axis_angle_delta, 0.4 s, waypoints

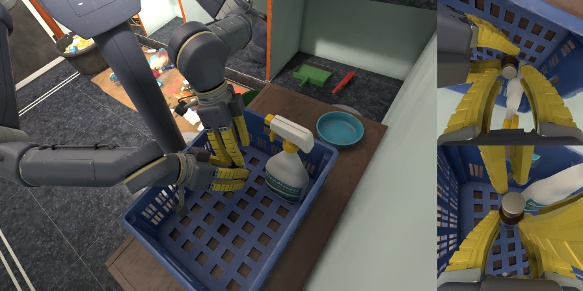R 718 -52 106, 22 67 -71, 95 1 30, 36. L 710 -30 166, 33 -3 -94, -55 80 -22, 40. Camera 956 -206 629, -51 28 -81, 65 75 -15

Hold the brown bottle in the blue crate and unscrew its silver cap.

right position: 0.0 0.0 0.0; rotation: -0.13 0.09 -0.99 0.2; gripper: 2.6
left position: -0.1 0.0 0.1; rotation: -0.78 -0.61 -0.10 0.1; gripper: 0.1
